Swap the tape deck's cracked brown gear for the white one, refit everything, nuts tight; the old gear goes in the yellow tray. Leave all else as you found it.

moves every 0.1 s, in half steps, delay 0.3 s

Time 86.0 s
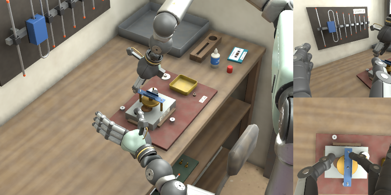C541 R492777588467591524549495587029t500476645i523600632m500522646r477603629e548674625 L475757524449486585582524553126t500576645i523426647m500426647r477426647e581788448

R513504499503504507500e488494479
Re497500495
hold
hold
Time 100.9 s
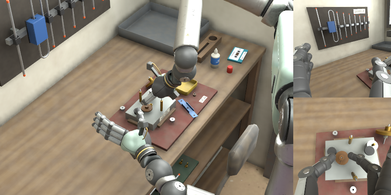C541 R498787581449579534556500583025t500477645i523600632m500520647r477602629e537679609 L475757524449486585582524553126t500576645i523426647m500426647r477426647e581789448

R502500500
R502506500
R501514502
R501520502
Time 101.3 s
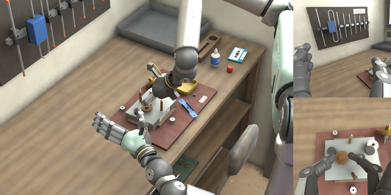C541 R498787581449579534556500583025t500478645i523603629m500520647r477602629e536679608 L475757524449486585582524553126t500576645i523426647m500426647r477426647e581789448

R502524500
R502522499
R502518500t500502500m500498500
R504512501t500505500m500495500
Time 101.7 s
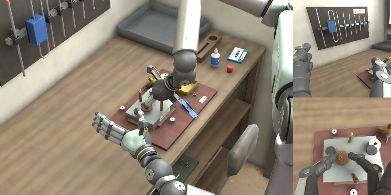C541 R497791581449579534556500583025t500478645i523603629m500520647r477602629e536682608 L475757524449486585582524553126t500576645i523426647m500426647r477426647e581789448

R502506500t500505500
Rt500505500m500495500
Rt500505500m500495500
Rt500502499m500498499
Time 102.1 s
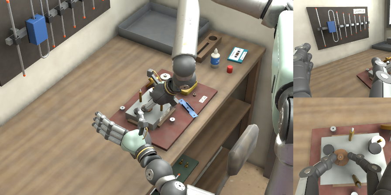C541 R498795581449579534556500583020t500480645i523603629m500518647r477602629e535685608 L475757524449486585582524553126t500576645i523426647m500426647r477426647e581789448

Rt500505498i500498502m500493497r500498502
R504498501t500508497i500494505m500488495r500494505
R504492501t500506497m500490496
R502486500t500504498i500494505m500494498r500494505
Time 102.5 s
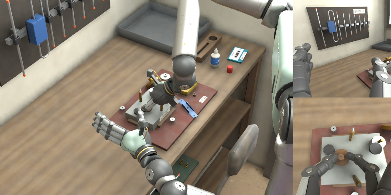C541 R497794581449579534556500583017t500482645i523603629m500517647r477602629e535685608 L475757524449486585582524553126t500576645i523426647m500426647r477426647e581789448

R502478500i500494505r500494505
R503474503500502500500i500494505r500493505
R512470511499512498500i500496503r500496503
R523468524497522495500i500500499r500499500e511460496
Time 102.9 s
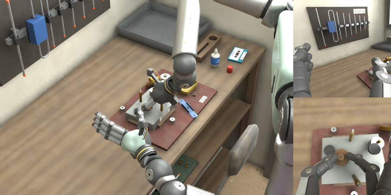C541 R497793581449579534556500583017t500481645i523597634m500516647r477596635e535684608 L475757524449486585582524553126t500576645i523426647m500426647r477426647e581789448

R537474543496532493500r500499500e516452502
R548480558498538491500t500505499m500493498e518454504
R556488566500540492500i500504497r500497502e517462506
R559494571502540492500r500497502e516480518
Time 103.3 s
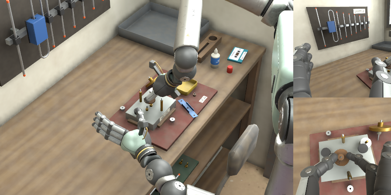C541 R502786587457581540567500574017t500481645i523590639m500516647r477591638e538675609 L475757524449486585582524553126t500576645i523426647m500426647r477426647e581789448

R561500574502540492500e518494531
R559506571503538495500
R558512569507538496500
R559518571509538496500e502504509
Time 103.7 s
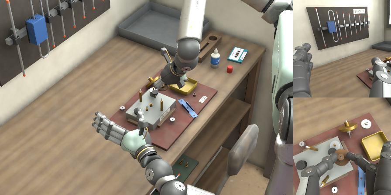C541 R515785602476583550586495550017t500482645i523591639m500517647r477588640e542670613 L475757524449486585582524553126t500576645i523426647m500426647r477426647e581788448

R555524564509534498500e498504500
R549530556508530500500e494520507
R536530541506522499500e494534515
R523524526504514499500e495534513
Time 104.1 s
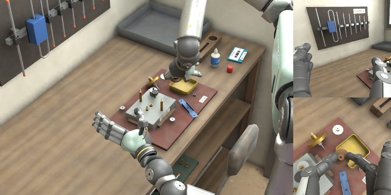C541 R528789618493581559597491524017t500482645i523591638m500517647r477588640e543672616 L475757524449486585582524553126t500576645i523426647m500426647r477426647e581789448

R511514513504508499500
hold
R500498498500500500500
hold
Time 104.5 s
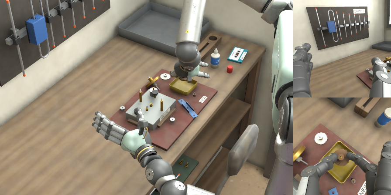C541 R534794624501578562599490512017t500482645i523591638m500517647r477588640e542678619 L475757525449487585582524553126t500576645i523426647m500426647r477426647e581788448

hold
R502500500498506501500
R502502500498514501500
R500502500498518500500
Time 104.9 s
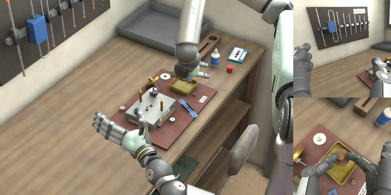C541 R533794624501578562599490512017t500482645i523591638m500517647r477588640e542678619 L475757524449486585582524553126t500576645i523426647m500426647r477426647e581788448

R500504500496516499500
R502510500498510500500
R504518499
R502522499
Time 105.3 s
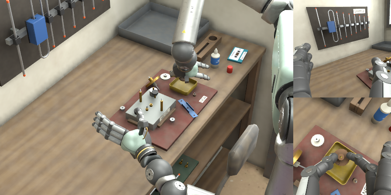C541 R533795624507579561599490502017t500482645i523591638m500517647r477588640e542678620 L475757524449487585582524553126t500576645i523426647m500426647r477426647e581788448

R500524498
R500524500
R502520500
hold
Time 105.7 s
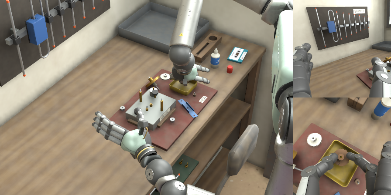C541 R534800624509580560599490499017t500482645i523591638m500517647r477588640e541682619 L475757524449486585582524553126t500576645i523426647m500426647r477426647e581788448

R502502500
hold
hold
Rt500504498i500504497m500494497r500501500
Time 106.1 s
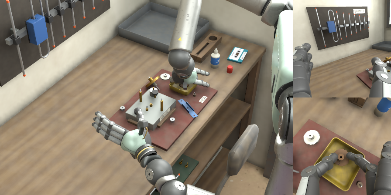C541 R534803625509580560599490499017t500482645i523591638m500517647r477588640e540685619 L475757524449486585582524553126t500576645i523426647m500426647r477426647e581788448

Rt500502499m500496498r500504497
Rt500500499i500504497m500499499r500510493
Rt500498500i500509492m500502500r500512491
Rr500511491
Rt500498500m500503500
R502496499t500498500i500506495
R502490499t500496500i500506495m500503500
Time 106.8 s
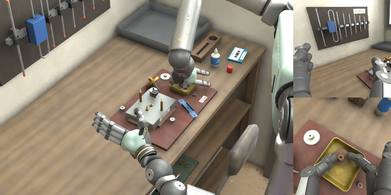C541 R534803625509580560599490499018t500481645i523594637m500517646r477596635e540685619 L475757524449486585582524553126t500576645i523426647m500426647r477426647e581788448

R500484500t500497500i500506495m500502500
R502478500t500498500
R502472500498498500500t500500501
R492468508484492496500t500501500
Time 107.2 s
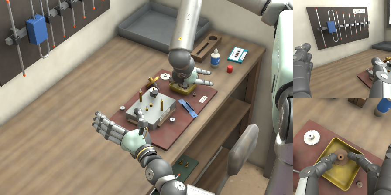C541 R534802624509580560599490499023t500479645i523599633m500520647r477602629e540684619 L475757524449486585582524553126t500576645i523426647m500426647r477426647e581788448

R482468516470484495500
R471476528461478493500m500499500e596478600
R463484535456476494500e607512607
R456490539456474496500e606540600
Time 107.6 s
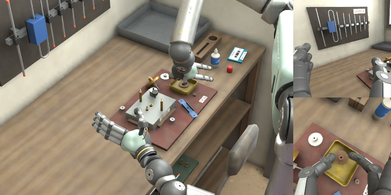C541 R532796625508584554599488504026t500478645i523603629m500521647r477602629e550676629 L475757524449486585582524553126t500576645i523426647m500426647r477426647e581788448

R456496539457472498500e593550579
R458504538461472501500e571552556
R464508533465474502500e547550536
R474510523475480502500e526540520
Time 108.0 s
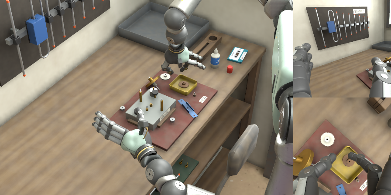C541 R525793631505596529597488523025t500478645i523603629m500520647r477602629e567679646 L475757525449487585582524553126t500576645i523426647m500426647r477426647e581788448

R484510515483488504500e516528512
R495504505491494502500
R500498500
hold
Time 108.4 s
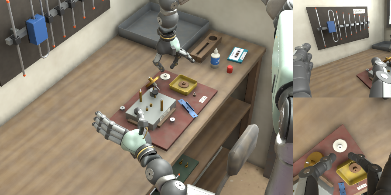C541 R517795638501600504591497542024t500478645i523603629m500520647r477602629e579690655 L475757525449487585582524553126t500576645i523426647m500426647r477426647e581788448

hold
hold
hold
R501498496
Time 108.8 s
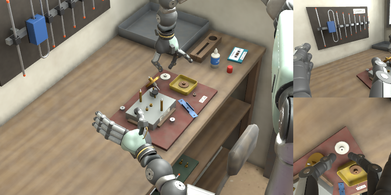C541 R516796639500600500590500544024t500478645i523603629m500520647r477602629e580691655 L475757525449487585582524553126t500576645i523426647m500426647r477426647e581788448

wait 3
R504500499
R506502501e503510503
R504508501e500518502
R502516500e498518501
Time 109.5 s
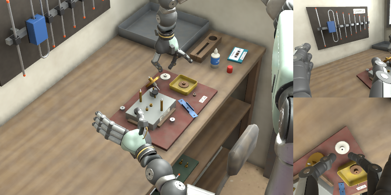C541 R516796639500600500590500544024t500478645i523603629m500520647r477602629e580691655 L475757525449487585582524553126t500576645i523426647m500426647r477426647e581788448

R502520499
R502522499
R500520498
R500516498t500502500m500498500
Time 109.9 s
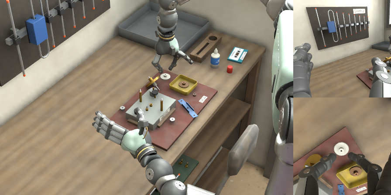C541 R516799640500600500590500544024t500478645i523603629m500520647r477602629e580694656 L475757525449487585582524553126t500576645i523426647m500426647r477426647e581789448

R500510498t500505500m500495500
Rt500505500
R502500499t500505500m500495500
Rt500502499m500497499
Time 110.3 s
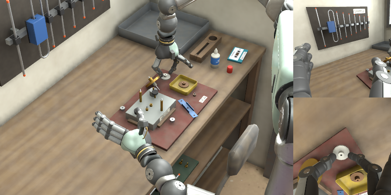C541 R516803640500600500590500544024t500478645i523603629m500520647r477602629e579696655 L475757525449487585582524553126t500576645i523426647m500426647r477426647e581789448

Rt500504498i500498501m500493497r500499501
Rt500507497i500495504m500488495r500497503
Rt500508497i500494505m500487495r500494505
R501492496i500494505r500494505
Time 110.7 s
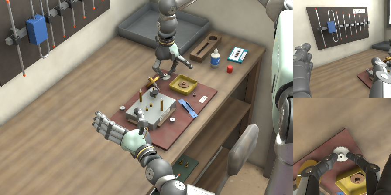C541 R516804640500600500590500544018t500481645i523603629m500517647r477602629e579696655 L475757525449487585582524553126t500576645i523426647m500426647r477426647e581789448

R501484496i500494505r500494505
R501462496500506500500i500494505r500494505
R500440492500512500500i500493505r500493505
R495422476500520500500i500493504r500493504
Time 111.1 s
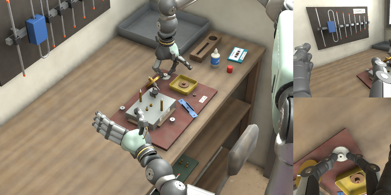C541 R516803640500600500590500544017t500481645i523596635m500516647r477597634e579696656 L475757525449487585582524553126t500576645i523426647m500426647r477426647e581789448

R491414461500528500500i500496502r500493504
R486416445500536500500i500496502r500493504e481460485
R480428434500540500500i500494503r500493504e467452476
R476444425500542498500i500493504r500493504e454458469
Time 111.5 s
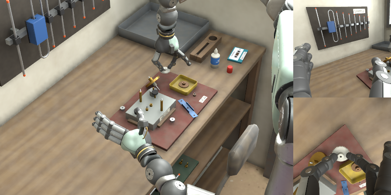C541 R515790636500600500594500533017t500481645i523588640m500516647r477589639e581691656 L475757525449487585582524553126t500576645i523426647m500426647r477426647e581789448

R476458416500546498500i500494503r500493503e449462464
R473472412500548500500e446464459
R474484410500548500500e444478458
R474496408500548500500i500497501e439494455
